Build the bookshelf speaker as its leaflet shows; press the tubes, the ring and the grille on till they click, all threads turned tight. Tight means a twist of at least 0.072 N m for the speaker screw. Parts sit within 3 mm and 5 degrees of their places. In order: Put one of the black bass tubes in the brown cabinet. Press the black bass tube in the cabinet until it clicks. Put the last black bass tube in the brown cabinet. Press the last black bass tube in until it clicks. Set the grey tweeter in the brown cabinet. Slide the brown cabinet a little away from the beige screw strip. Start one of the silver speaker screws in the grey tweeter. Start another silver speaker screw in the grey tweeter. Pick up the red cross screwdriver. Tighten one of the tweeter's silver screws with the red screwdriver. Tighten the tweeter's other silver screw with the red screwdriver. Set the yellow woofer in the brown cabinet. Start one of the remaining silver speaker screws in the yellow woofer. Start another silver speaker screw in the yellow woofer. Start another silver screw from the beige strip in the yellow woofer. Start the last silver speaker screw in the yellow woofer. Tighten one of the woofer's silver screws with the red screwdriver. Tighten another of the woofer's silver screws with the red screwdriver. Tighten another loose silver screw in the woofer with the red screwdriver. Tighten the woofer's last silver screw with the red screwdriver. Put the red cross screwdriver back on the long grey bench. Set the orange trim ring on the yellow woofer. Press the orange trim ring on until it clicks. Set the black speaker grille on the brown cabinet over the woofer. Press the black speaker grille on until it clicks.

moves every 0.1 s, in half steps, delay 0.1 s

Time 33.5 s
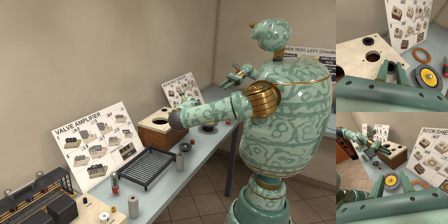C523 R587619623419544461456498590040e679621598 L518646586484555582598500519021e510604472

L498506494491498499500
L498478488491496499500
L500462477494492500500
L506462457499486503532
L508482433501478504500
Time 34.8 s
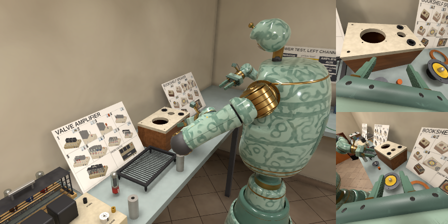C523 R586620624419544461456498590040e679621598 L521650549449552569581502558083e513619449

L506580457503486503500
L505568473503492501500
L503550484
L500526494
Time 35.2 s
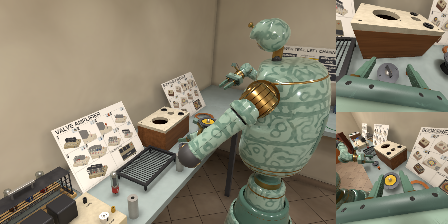C523 R586620624419544461456498590040e679621598 L522667539442550564575502566083e520628442

hold
hold
hold
L499514504504500501500
L497528510507500502500
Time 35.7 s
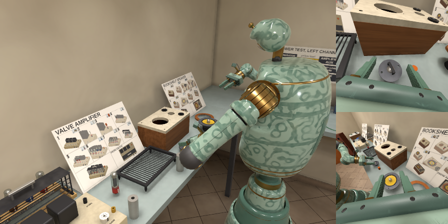C523 R586620624419544461456498590040e679621598 L522670539441550564575502567083e521628441

L498532505
L501528502502500499500
L502518499
hold
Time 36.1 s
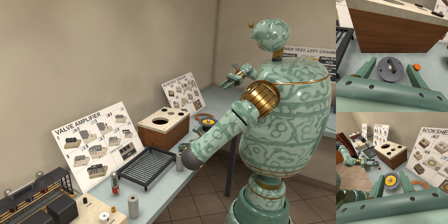C523 R586620624419544461456498590040e679621598 L522677540441547566575500567083e523630442

hold
L499500498500500500478
hold
hold
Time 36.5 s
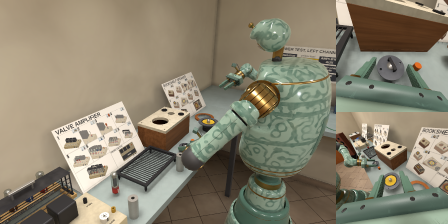C523 R586620624419544461456498590040e679621598 L522677540441547566575500567073e523630442

hold
hold
hold
L499472503e491490503
L498440505e482482502
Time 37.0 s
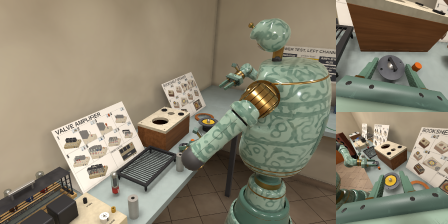C523 R586620624419544461456498590040e679621598 L522677540441547566575500567073e523630442

L496412512
L495396515501502502500
L492388518
L490390521500504500500
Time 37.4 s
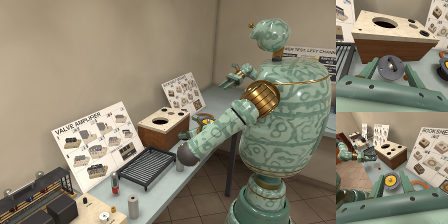C523 R586620624419544461456498590040e679621598 L521657542442548566575500566073e519626443

L488400530500504500500e473466531
L483410542503506501500e472462540
L475434567503510501500
L466458587500514500500
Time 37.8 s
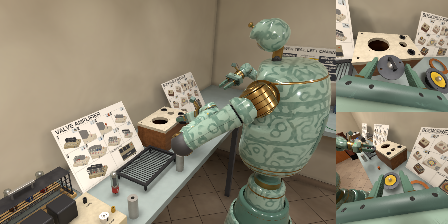C523 R586620624419544461456498590040e679621598 L518637550445547569578500563073e513619449

L461476597500516500500
L459482602500516500500
L459486602501516502500
L461492597503514501500
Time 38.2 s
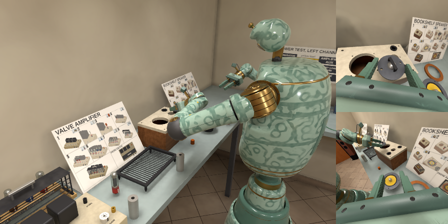C523 R586620624419544461456498590040e679621598 L509632572453548574584500554073e509609463

L467506580503512501500
L476520558500510500500
L486534533500506500500
L492542514
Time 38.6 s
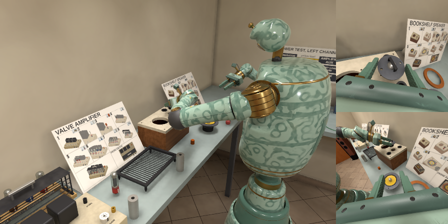C523 R586620624419544461456498590040e679621598 L502634588459547578588500547073e510604474

L499532503
L500512500
hold
hold
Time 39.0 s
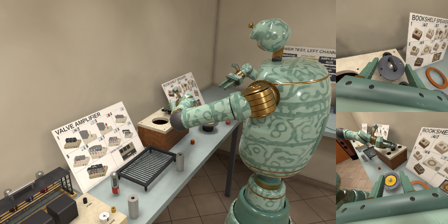C523 R586620624419544461456498590040e679621598 L502640589459547578589500546073e512606476

L501500497501502502500
L503504497500504500500
L503508497500504500500
L501508497500504500500
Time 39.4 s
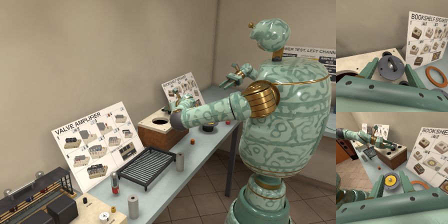C523 R586620624419544461456498590040e679621598 L502640589461547579589500545073e512606475

L501510497
L501510497
L502510499
L502510499
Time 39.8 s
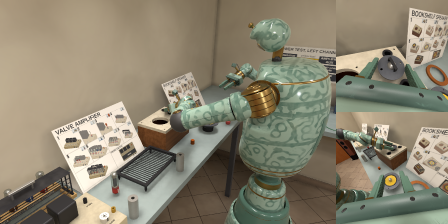C523 R586620624419544461456498590040e679621598 L502643589462547579590500544073e512607475

L500510500
L499510498
L499508498
L502508499
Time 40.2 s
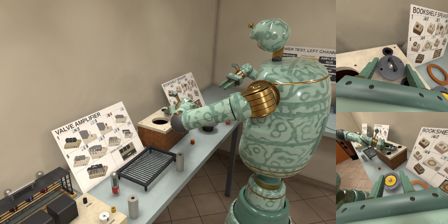C523 R586620624419544461456498590040e679621598 L502646589462547579590500544073e513608475

L502508499
L502506499
hold
hold
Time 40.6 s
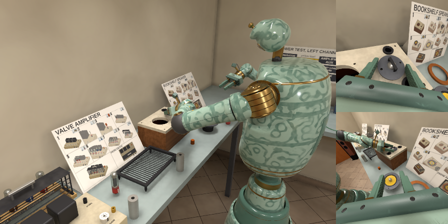C523 R586620624419544461456498590040e679621598 L502647589461547579590500544073e513609475

L500500500500500500510
hold
hold
L499500498
hold
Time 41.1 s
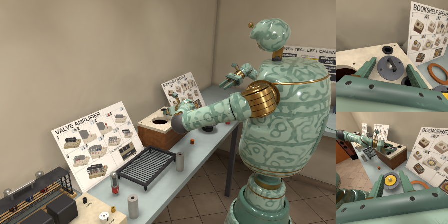C523 R586620624419544461456498590040e679621598 L502647589461547579590500544083e513609475

hold
hold
L502476499
L502452499
L500444500
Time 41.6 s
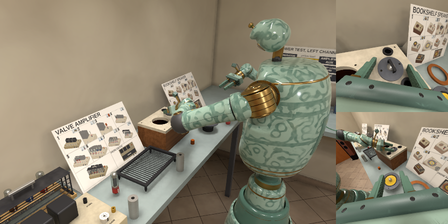C523 R586620624419544461456498590040e679621598 L502644589461547579590500544083e513608475

L499452498
L499472498
L500490500
hold
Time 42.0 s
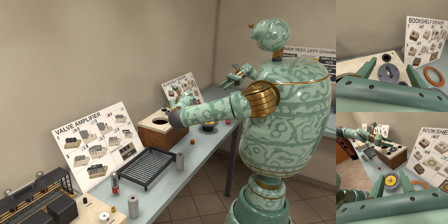C523 R586620624419544461456498590040e679621598 L502636589462547579590500544083e510603475

hold
hold
B503497494
B508492483
B514486472
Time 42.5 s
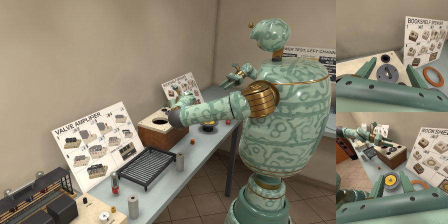C523 R587619625419544462457498590040e679621598 L503635591463547580591500542083e510603476

B518481463
B522477456
B524475451
B524475449
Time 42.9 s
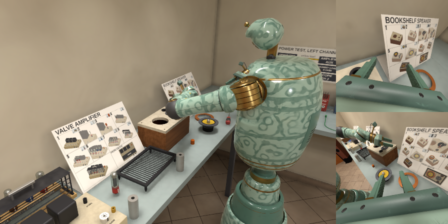C523 R602620640415544472468498595040e689621602 L514636617472547584595500531083e508603498

B523475451
B521478456
B517482464
B513486473
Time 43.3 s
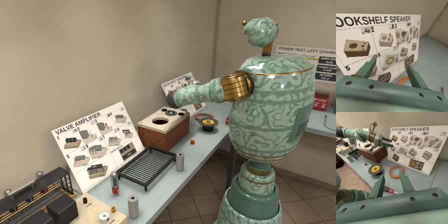C523 R622620656412544484481498598040e703621606 L531636645484547587598500518083e508603530

B508492484
hold
hold
hold
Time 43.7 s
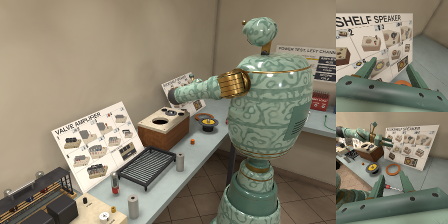C523 R627620659411544488485498599040e708621606 L537636652488547587599500514083e509603541

hold
hold
L481494482495494497500
L459488461489488493500
